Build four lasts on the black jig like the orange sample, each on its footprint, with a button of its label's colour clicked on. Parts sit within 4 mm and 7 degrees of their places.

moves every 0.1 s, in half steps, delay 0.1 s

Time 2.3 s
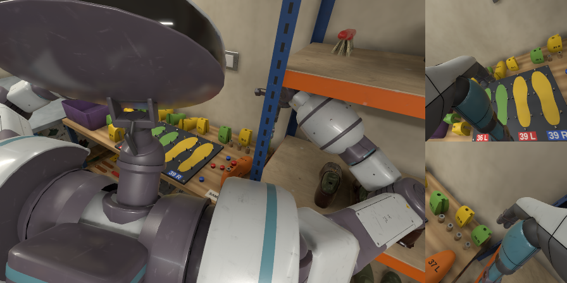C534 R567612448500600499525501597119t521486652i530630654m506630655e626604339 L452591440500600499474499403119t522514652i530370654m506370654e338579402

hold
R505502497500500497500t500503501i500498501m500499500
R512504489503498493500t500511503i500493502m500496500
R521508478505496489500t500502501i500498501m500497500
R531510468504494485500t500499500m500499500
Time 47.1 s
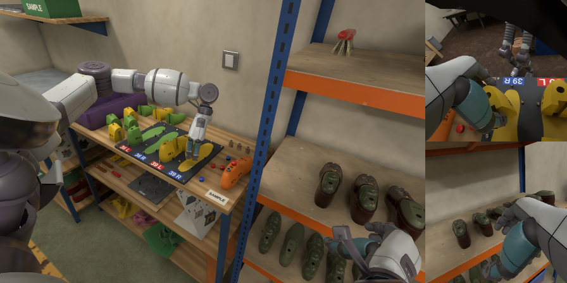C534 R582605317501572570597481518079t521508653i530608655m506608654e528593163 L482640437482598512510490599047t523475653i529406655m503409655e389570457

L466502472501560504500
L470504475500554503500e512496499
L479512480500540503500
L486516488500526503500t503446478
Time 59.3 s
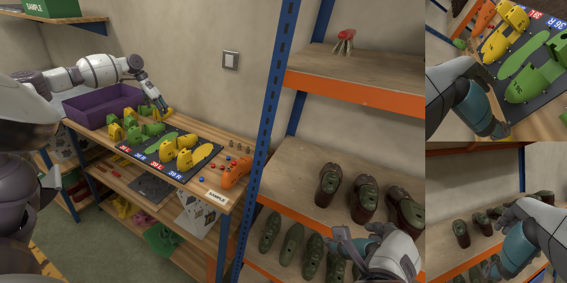C534 R582605317501572569597481518079t521508653i530608655m506608654e528593163 L427633523503597524418488557086t521494653i530386655m505389655e332577444

L508498626502496503500t500502500i500501500m500499500
L506502610m500499500
L506502593
L506504571t500501500
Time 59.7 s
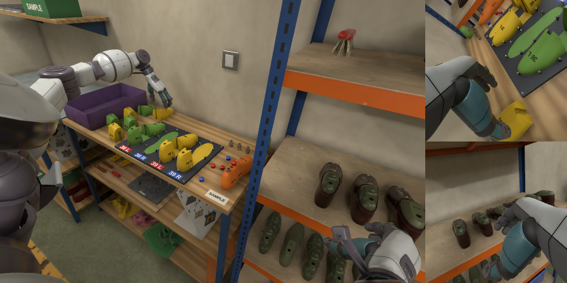C534 R582605317501572569597481518079t521508653i530608655m506608654e528593163 L428633547502597523418488556088t521496653i530387655m506388655e356574453

L504502551
L501502529
hold
L500500503501498502500
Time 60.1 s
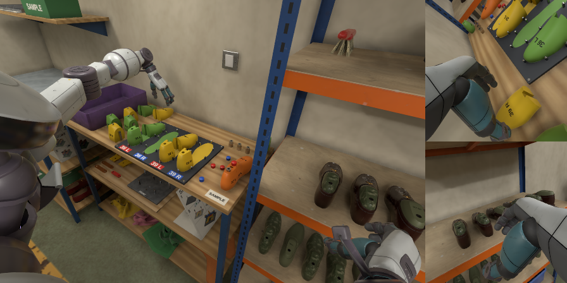C534 R582606317501572569597481518079t521508653i530608655m506608654e528593163 L429633556501597523418488555089t521497653i530387655m506388655e375575457

hold
hold
L500520500
L498542501
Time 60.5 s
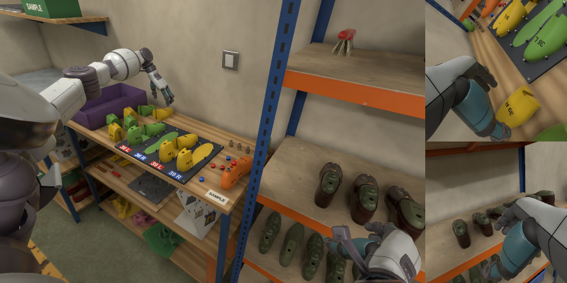C534 R582605317501572570597481518079t521508653i530608655m506608654e528593163 L429633556501597524417487555089t521497653i530387655m506388655e376575457

L497568502
L498582501e504530499
L498582501t500499500i500501500m500501500e505528497
L500566500502500499500i500502500e503524500
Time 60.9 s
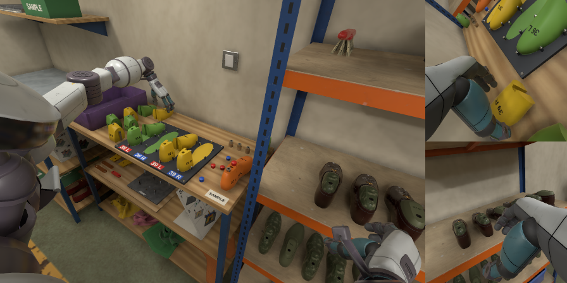C534 R582605317501572569597481518079t521508653i530608655m506608654e528593163 L428649556500597524417487555089t521496653i530387655m506388655e377581457

L500544500t500493501i500505501m500502500
L499524498t500499500i500501500m500501500
L498510501
L500502500
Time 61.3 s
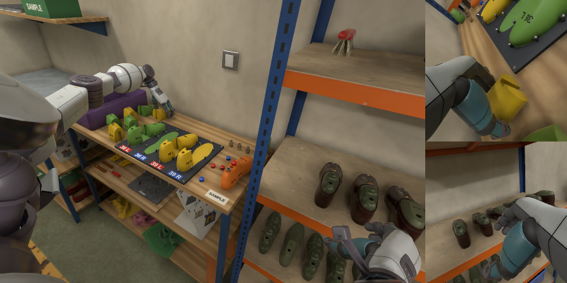C534 R582605317501572570597481518079t521508653i530608655m506608654e528593163 L428656556501597524417487555083t521493654i530390655m506389655e377584457

hold
Lt500499500i500502500m500502500
Lt500496500i500505500m500505500
Lt500496500i500505500m500505500
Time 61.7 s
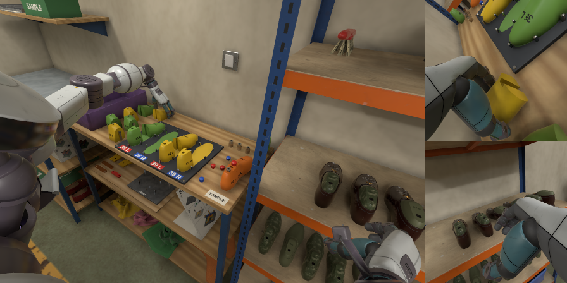C534 R582605317501572570597481518079t521508653i530608655m506608654e528593163 L429656556501597524417487555084t521494653i530390655m506390655e377584457

Lt500496500i500501500m500505500
Lt500496500i500499500m500505500
Lt500496500m500505500
Lt500501500m500505500
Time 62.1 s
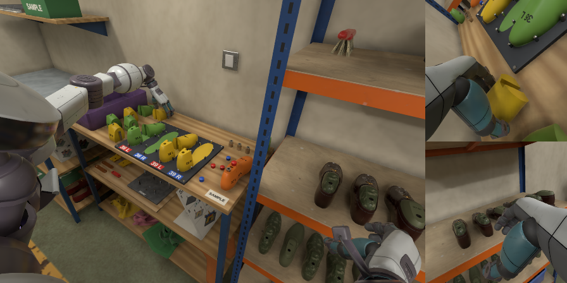C534 R582605317501572570597481518079t521508653i530608655m506608654e528593163 L428656556501597524417487555075t521490653i530392655m506397655e377584457

Lt500491500i500507500m500503499
Lt502469496i500521499m500510498
Lt504449488i500533495m500516496
Lt505444485i500536494m501518496
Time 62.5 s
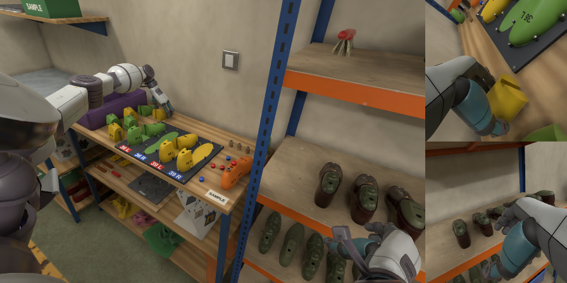C534 R582605317501572570597481518079t521508653i530608655m506608654e528593163 L428656556501597524417487555070t522487653i530395655m505399654e377584457

Lt505443483i499539492m501521495
hold
hold
hold
L498480501
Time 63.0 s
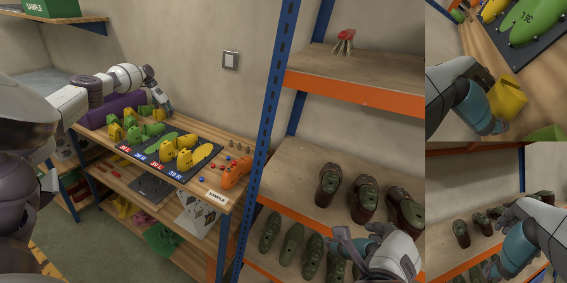C534 R582605317501572570597481518079t521508653i530608655m506608654e528593163 L429656556501597524417487555069t522486653i530395655m505399654e377584457

L500454500
L508418490
L516396474
L532400448e431456492
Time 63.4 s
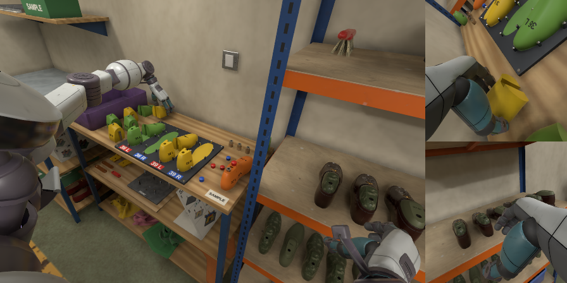C534 R582605317501572569597481518079t521508653i530608655m506608654e528593163 L429648556501597524417487555069t522486653i530395655m505399654e374580456

Re500498500 L547420428e422466486
L562452410e424480485
L570484397e433500484
L578490392e445500485
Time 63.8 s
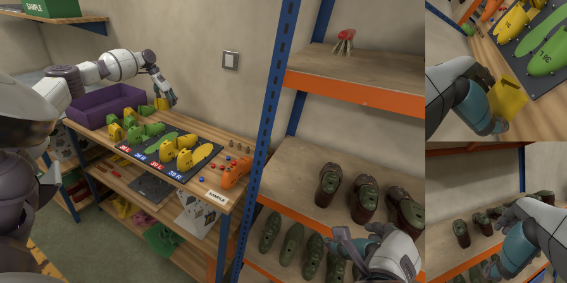C534 R582606317501572569597482518079t521508653i530608655m506608654e528593163 L437632542500597525417486554069t522486653i530395655m505399654e359574454

L577498387e460502489
L577496387e473500492
L576498388e484502494
L577498387e492500499
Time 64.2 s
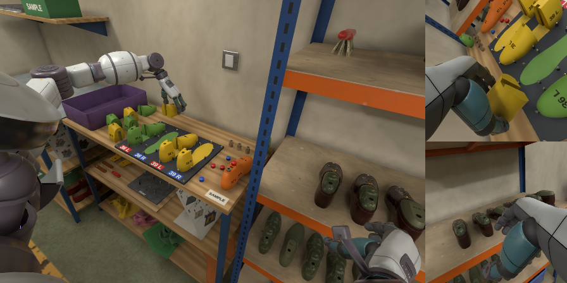C534 R582605317501572570597481518079t521508653i530608655m506608654e528593163 L453631520500597525417486554069t522486653i530395655m505399654e350574451

L577500387e500498500
L576500388e507498503
L577498390e516496506
L577500390e525496507
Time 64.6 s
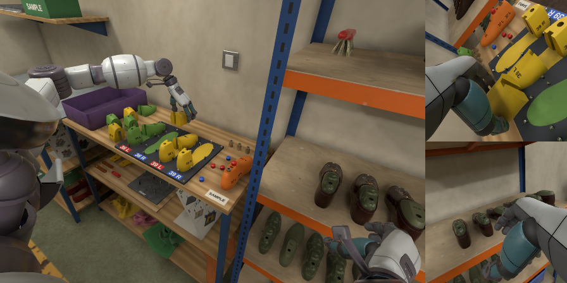C534 R582605317501572569597481518079t521508653i530608655m506608654e528593163 L468631498500597525417486554069t522486653i530395655m505399654e349573451

L579498389e531494510
L576504388e537494511
L574508392e542492512
L562532410
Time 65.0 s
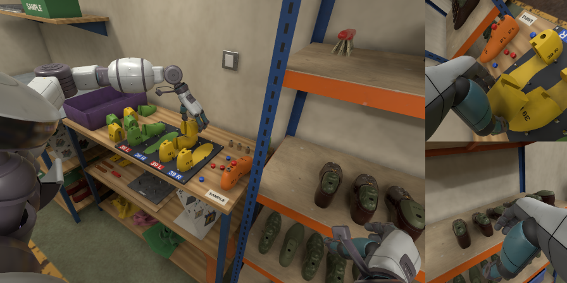C534 R582606317501572569597481518079t521508653i530608655m506608654e528593163 L484631475500597525417486554069t522486653i530395655m505399654e355572453

L545556435
L524564464
L510552486
L500530497
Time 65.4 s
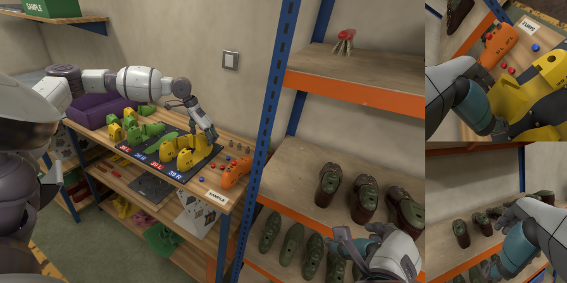C534 R582606317501572569597481518079t521508653i530608655m506608654e528593163 L494641461500597525417486554069t522486653i530395655m505399654e362573454

hold
Lt504444483
hold
hold
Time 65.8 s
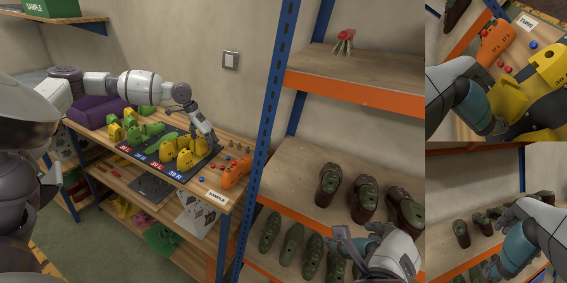C534 R582605317501572570597481518079t521508653i530608655m506608654e528593163 L494645460501597525417487555069t522486654i530395655m505399654e362574454

L500510503498500501500
L500522503
L498530501
L500526500
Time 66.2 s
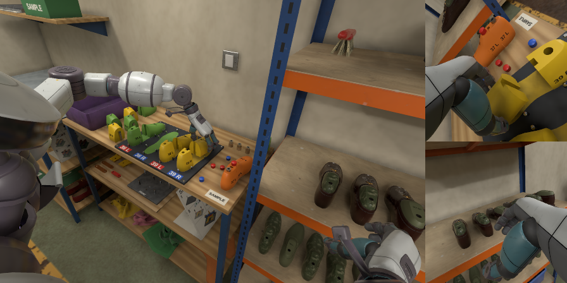C534 R582605317501572569597481518079t521508653i530608655m506608654e528593163 L494648461500597524417487555069t521486653i530395655m505399654e363575455

L499522498
L500514500
L500508500
hold
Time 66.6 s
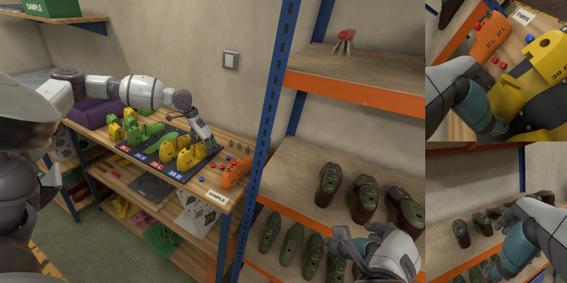C534 R582605317501572570597481518079t521508653i530608655m506608654e528593163 L493653461500597524417487555069t521486653i530395655m505399654e363577455

hold
Lt503451487i500534494m501518496
L500502500t501479498i500514499m500508499
Lt500501500i499500500m500500501
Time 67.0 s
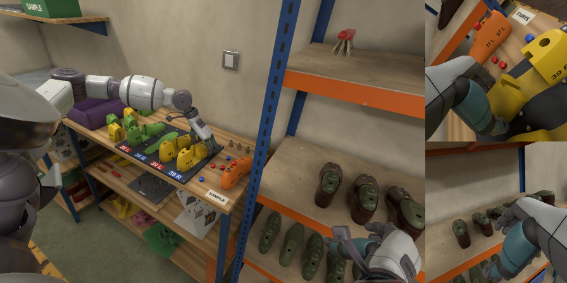C534 R582605317501572570597481518079t521508653i530608655m506608654e528593163 L494653461500597524417487555069t521486653i530395655m505399654e363577455

Li499499500m500499500
L500502500
L500496500t500499500i500499500m500499500
L500476500t500501500i500498500m500498500e500488500
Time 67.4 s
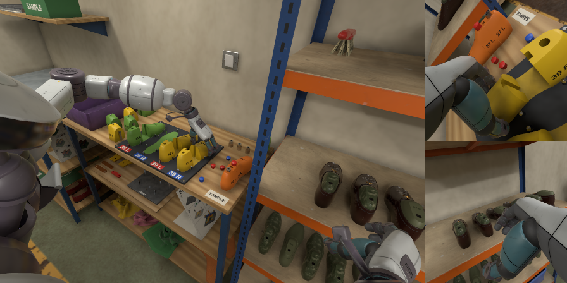C534 R582605317501572570597481518079t521508653i530608655m506608654e528593163 L494653461501597524417487555074t521489653i529393655m505397654e363577455

L504452499t500506499i500492500m500492500e500482500
L524424503499500498500t500508499i500492500m500492500e514478502
L548412506t500503500i500496500m500496500e536476506
L585426514498500497500t500499500i500501500m501501500e578476511
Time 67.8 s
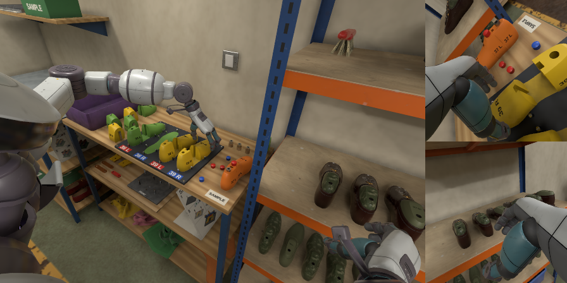C534 R582605317501572570597481518079t521508653i530608655m506608654e528593163 L496642461501597523417488555087t521495653i529385655m505390655e364574455

L615458517498500497500t500495501e604484513
L631486520497500495500t500496500i500504500m500503500e623492509
L634498521497500495500t500497500i500505500m500503500e624502503
L635494523498500494500i500505500e629498496
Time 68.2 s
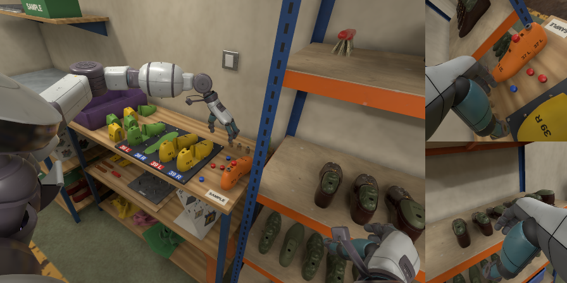C534 R583605317502572570597481518080t521508653i530608655m506608654e528593163 L523633465504598520417492555079t521490653i529389655m506393655e390570457

L631504520498500494500t500498500i500505500m500503500e627508489
L637496521500500493500t500499500i501500500m500501500e630506480
L631506520500500493500t501490500i500505500m500504499e631514474
L627500521500500493500t500499500i500501500m500501500
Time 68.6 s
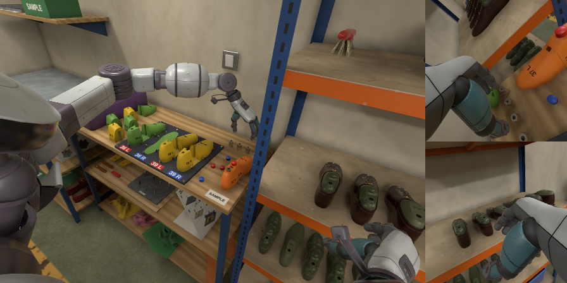C534 R582605317501572569597481518080t521508653i530608655m506608654e528593164 L547633468507598519417495555075t521489653i530393655m506395655e410572455

L610508518498498494500t500498500i500502500m500501500
L585500514t500503500i500501500
L553500509502500496500t500502500i500502500
L526500506
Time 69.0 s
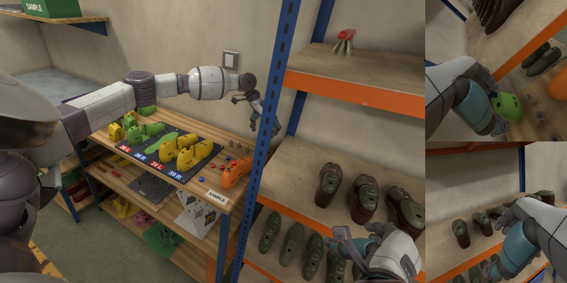C534 R582606317501572569597481518080t521508653i530608655m506608654e528593163 L568634471509598517417499555070t522486653i530396655m506396654e434575448

hold
hold
hold
L500516500
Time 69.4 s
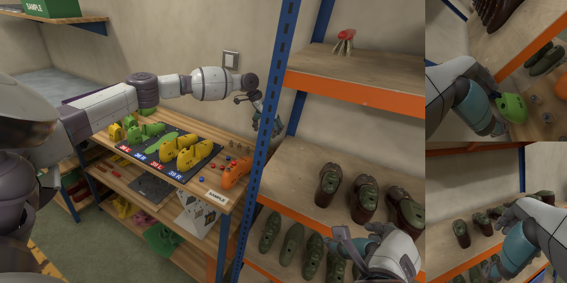C534 R582605317501572570597481518080t521508653i530608655m506608654e528592163 L570634472511598518417499555070t521487653i530397655m506396654e438576446

L498536501e498510501
L498562501e500522500
L500572503t500499500i500501500m500501500e499532498
L501570502t500495500i500503500e500534497
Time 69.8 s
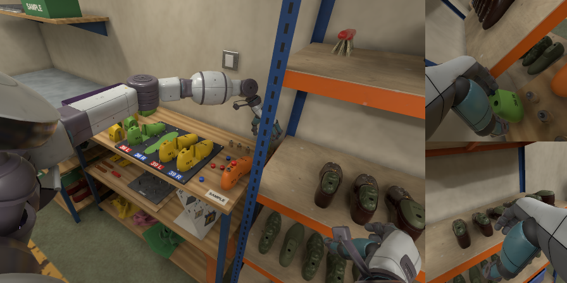C534 R582605317501572570597481518080t521508653i530608655m506608654e528593163 L569642472511598518417499555070t521487653i530397655m506396654e437578446

L500556500t500499500i500501500m500501500e498528497
L500534500t500495500i500503500m500502500e498518497
L500518500t500501500i501500500m500501500e500510497
hold
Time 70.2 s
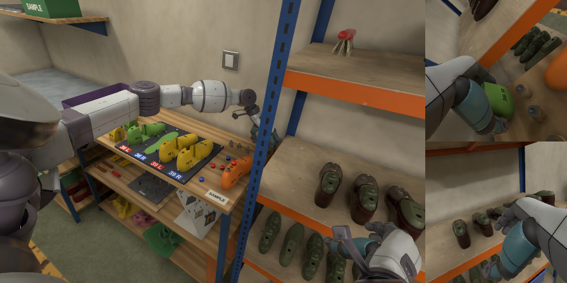C534 R582605317501572570597481518080t521508653i530608655m506608654e528593163 L569652472511598518417499555064t522483653i530399655m506398654e438584446

L500504500i500499500
hold
Lt500496500i500504500m500504500
Lt500495500i500505500m500505500
Lt500495500i500505500m500505500
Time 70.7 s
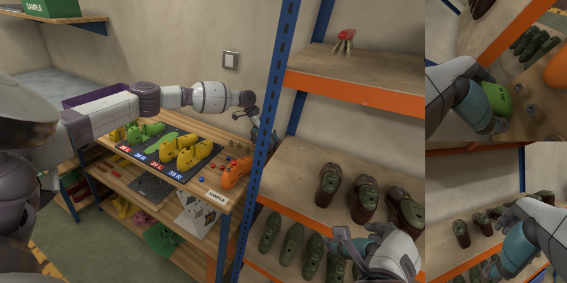C534 R582605317501572570597481518080t521508653i530608655m506608654e528593163 L569653472511598518417499555063t521483653i530401655m506400655e438584446

Lt500501500i500501500m500501500
Lt501480497i500512498m500506498
Lt503459490i499525495m500513497
Lt505445481i499535490m500518495
hold
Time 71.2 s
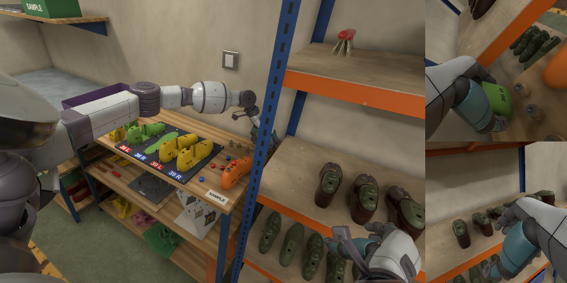C534 R582605317501572570597481518080t521508653i530608655m506608654e528593163 L569653472511598518417499555057t521480653i530404654m506403654e438584446

Lt506446481i500537490m501521495
hold
hold
hold
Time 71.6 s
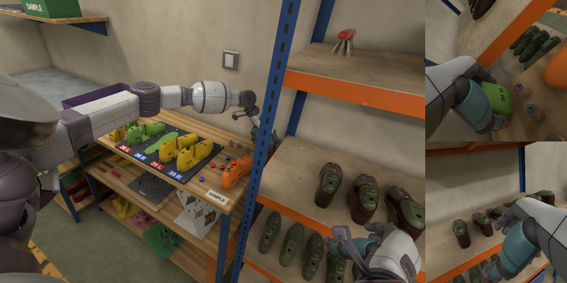C534 R582605317501572570597481518080t521508653i530608655m506608654e528593163 L569653472511598518417499555055t521479653i531404654m506403654e438584446

L500476500
L498450501
L492414499500496497500e480454514
L479394495499492498500e464444518
